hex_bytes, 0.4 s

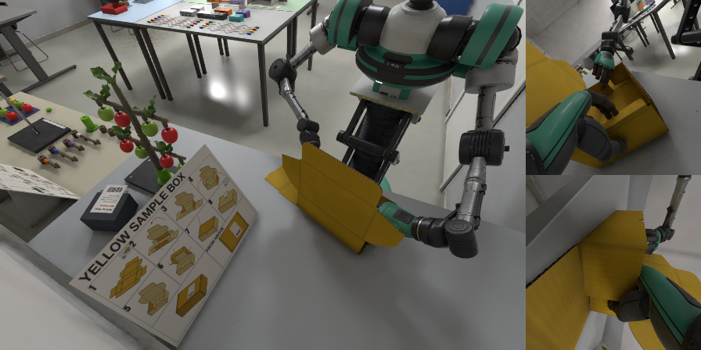R 112 667 515, -51 55 -66, 75 -8 -65, 0, tips 13 46 122, 16 56 126, 7 45 63, -10 43 56, -22 42 51. L 292 655 372, -20 95 25, 64 32 -70, 43, tips 16 -17 124, 23 -74 125, 6 -77 125, -10 -43 57, -22 -42 51. Base. Camera 1497, -5 75 66, 100 6 0

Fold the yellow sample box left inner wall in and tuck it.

800800800800800800FFF8008008008008008008008008008008008008008008008038367FD6F5804806B487DE92F86981277A82980577A83A80280E82480580E812800800800
